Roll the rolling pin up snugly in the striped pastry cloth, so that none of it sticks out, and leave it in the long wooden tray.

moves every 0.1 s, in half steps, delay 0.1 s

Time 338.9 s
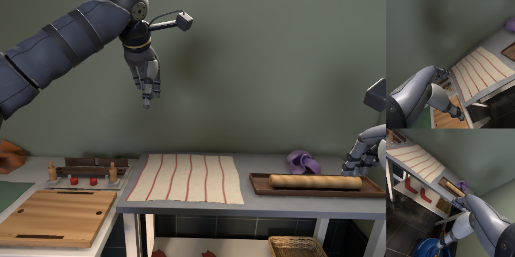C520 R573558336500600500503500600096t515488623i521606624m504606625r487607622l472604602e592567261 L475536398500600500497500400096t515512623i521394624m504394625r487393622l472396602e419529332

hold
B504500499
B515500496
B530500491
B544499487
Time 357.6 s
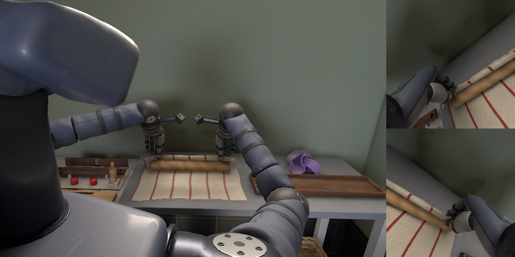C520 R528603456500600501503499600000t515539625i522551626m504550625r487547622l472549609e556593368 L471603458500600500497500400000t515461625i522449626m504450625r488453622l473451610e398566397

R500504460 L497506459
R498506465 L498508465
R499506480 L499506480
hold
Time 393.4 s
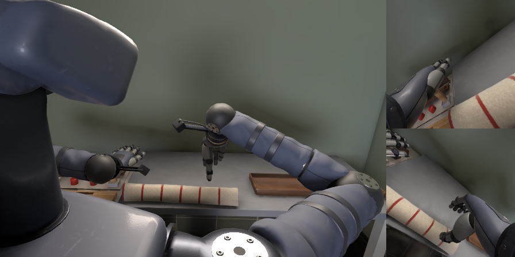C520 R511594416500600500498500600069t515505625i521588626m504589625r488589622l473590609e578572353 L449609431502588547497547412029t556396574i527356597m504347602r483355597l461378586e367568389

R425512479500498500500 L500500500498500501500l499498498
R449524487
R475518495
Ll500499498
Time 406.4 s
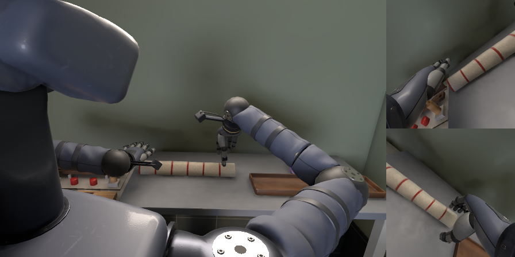C520 R530595440500600501498499600069t515505625i521589626m504589625r488589621l472591609e577572354 L459609441501588548497548412029t556396574i527356597m504347602r483355597l460377585e377568393

R598498463497504499500 L580498563504500498500e585504518
R596498464498506501500 L580498563506500499500
R585500469 L580500563
R570500474500502500500 L581498565504502500500
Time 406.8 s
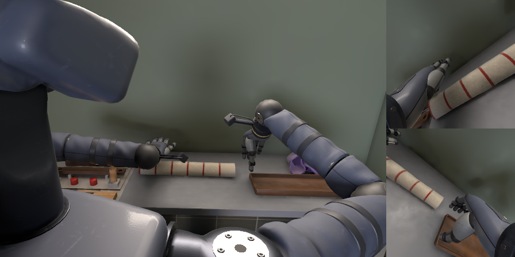C520 R551595432500600500502500600069t515505625i521589626m504589625r488589621l472591609e587572340 L476609454501587550497550413029t556396574i527356597m504347602r483355597l460377585e395569397

R544500485 L578504562504502500500e593510499
R517500494500502500500 L572510556506500499500e592510492
L552522541
L529536522
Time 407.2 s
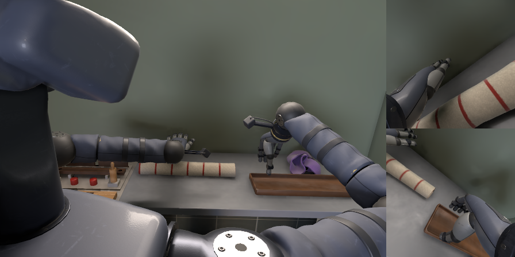C520 R561595428500600500503500600069t515505625i521589626m504589625r488589621l472591609e590572333 L493610467501586552497552415029t556396574i527356597m504347602r483355597l460377585e415571396

L509534509e511534495
L502516504
hold
hold
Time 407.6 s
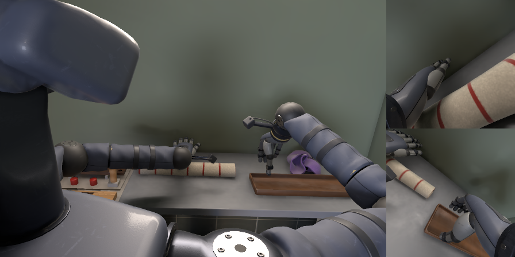C520 R561595428500600500504500600069t515505625i521589626m504589625r488589621l472591609e590573333 L497616470501585552497553415029t556396574i527356597m504347602r483355597l460377585e420577395

L499502498
L500514500e501520497
L499528498e500536496
L499532494e497540495
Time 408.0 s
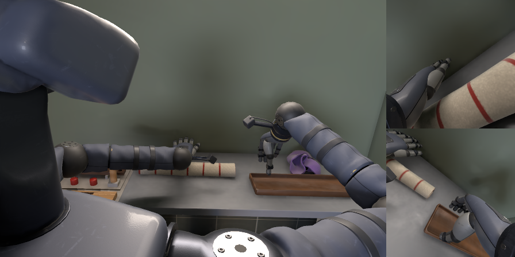C520 R561595428500600500504500600069t515505625i521589626m504589625r488589621l472591609e590572333 L497617470502585553497553415029t556396574i527356597m504347602r483355597l460377585e420578395

L498526487e493538495
L499516467
L499510449
L498510443
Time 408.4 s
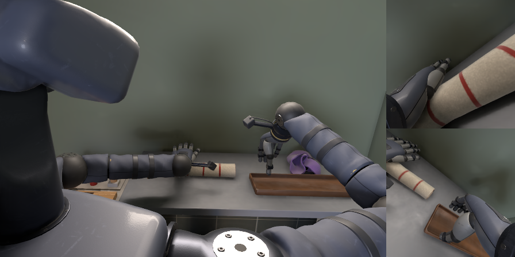C520 R561595428500600500504500600069t515505625i521589626m504589625r488589621l472591609e590572333 L497621468502585553497553415029t556396574i527356597m504347602r483355597l460377585e419585394

L498512441
L497512435
L497514430e487508500
L498514428e491504500
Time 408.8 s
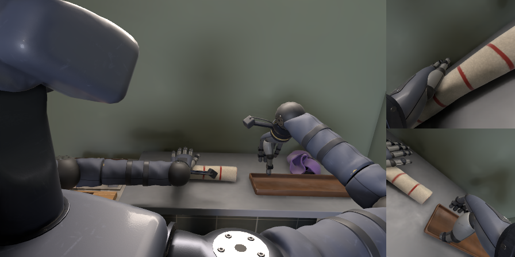C520 R561595428500600500504500600069t515505625i521589626m504589625r488589621l472591609e590572333 L497621455502585553497553415029t555396574i527356597m504347602r483355597l460377585e415588394

L497514426
L497514426
L498510428
L498510436
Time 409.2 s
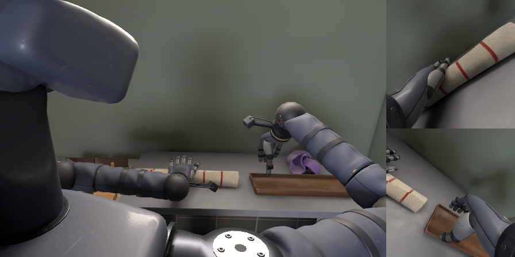C520 R561595428500600500504500600069t515505625i521589626m504589625r488589621l472591609e590572333 L496622437503585553497553415029t556396574i527356597m504347602r483355597l460377585e413590394

L497510448t500501502e504504498
L498508456
L499506462
R500500500 L499506476t501502502
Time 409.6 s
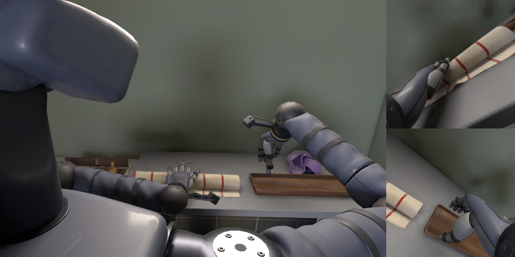C520 R561595428500600500504500600069t515505625i521589626m504589625r488589621l472591609e590572333 L496623426502584553497554416029t556396573i527356597m504347602r483355597l460377585e414591393

hold
Lt500502503
hold
L498502501
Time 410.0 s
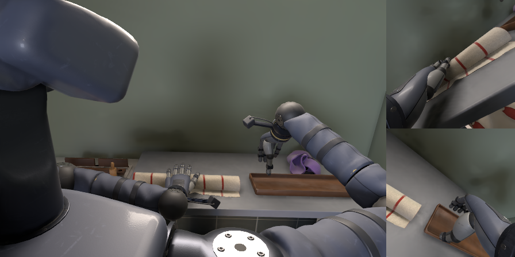C520 R561595428500600500504500600069t515505625i521589626m504589625r488589621l472591609e590572333 L496623423502584554497554416029t556396573i527356597m504347602r483355597l460377585e415592393

L500484504
L499466516
L501466547e493472508
L501480578t500499499e490474507
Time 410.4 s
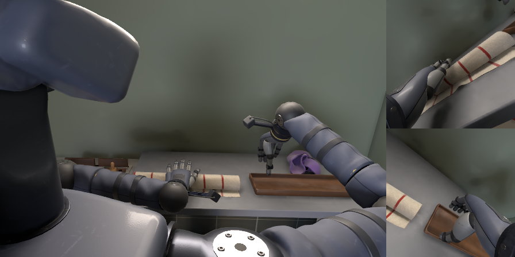C520 R561595428500600500504500600069t515505625i521589626m504589625r488589621l472591609e590572333 L496619425502585553497553415031t556397576i527356597m504347602r483355597l460377585e414590393

L501494587t500499498e491484504
L499504579e496494502
L500520549e497506499
L498532514e501514497
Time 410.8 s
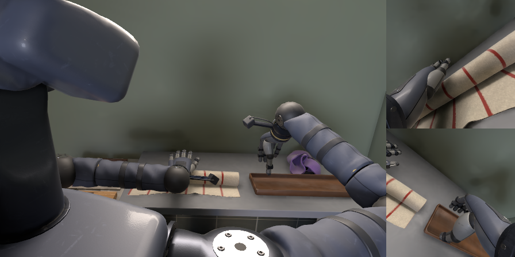C520 R561595428500600500504500600069t515505625i521589626m504589625r488589621l472591609e590572333 L496618442501585553497553415030t555396574i527356597m504347602r483355597l460377585e413586394

L500528473
L499514445
L499508429
L498506423e507510496
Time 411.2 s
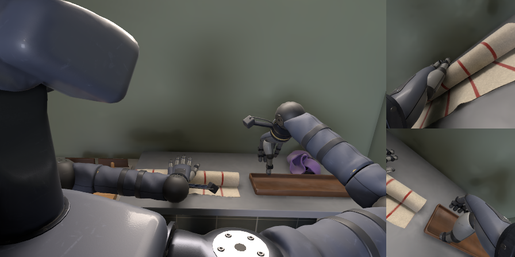C520 R561595428500600500504500600069t515505625i521589626m504589625r488589621l472591609e590572333 L496622435502585553497553415029t555396574i527356597m504347602r483355597l460377585e413589394

L499506420t500500501e512508496
L499506420e515512495
L499504422e519514493
L499504427e521514492
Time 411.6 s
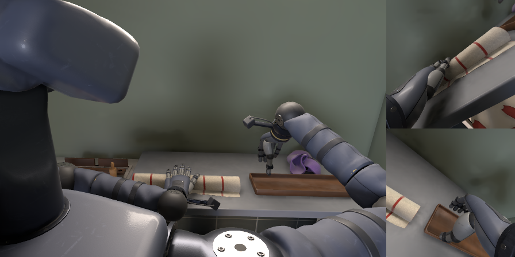C520 R561595428500600500504500600069t515505625i521589626m504589625r488589621l472591609e590572333 L495623419502585553497553415029t556396574i527356597m504347602r483355597l460377585e415592393

L499504440t501501501e517512494
L501502453e519498497
L504496462499500498500e527448509
L500490473t499500500e532402515
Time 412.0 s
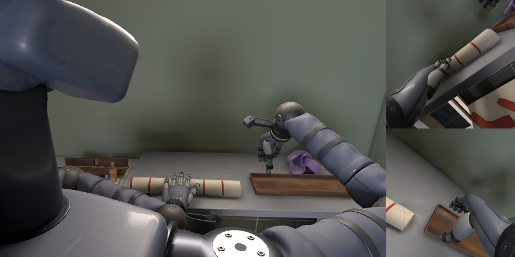C520 R561595428500600500504500600069t515505625i521589626m504589625r488589621l472591609e590572333 L495624407502585553497553415030t556397575i527356597m504347602r483355597l460377585e419594392

L496482488499498503500
L496470500
L495452516498500501500e485486505
R493498499 L487438533
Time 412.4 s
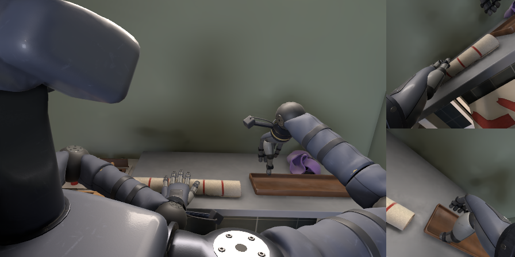C520 R561595428500600500504500600069t515505625i521589626m504589625r488589621l472591609e590572333 L495618405501585553497553415030t555396575i527356597m504347602r483355597l460377585e423580394

R471498492 L459448543497500499500
R446498485499498498500 L428468549
R420498479499496498500e494494514 L409486550497500499500e394480508
R404498476500496500500 L401494549496500500500
